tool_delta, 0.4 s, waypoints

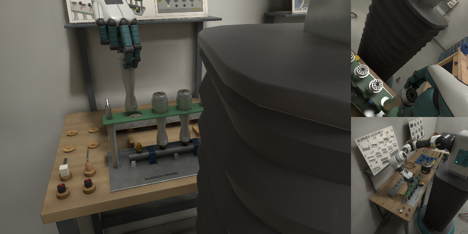R -107 125 542, -1 100 0, 47 0 -88, 31, tips 16 23 125, 24 69 125, 6 68 125, -10 43 56, -22 42 51. Base. Camera 393, -1 44 90, 100 2 0

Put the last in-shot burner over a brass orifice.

R504510504500501485485t501522494i498489497m500491497r500500500l501499501 B500500500
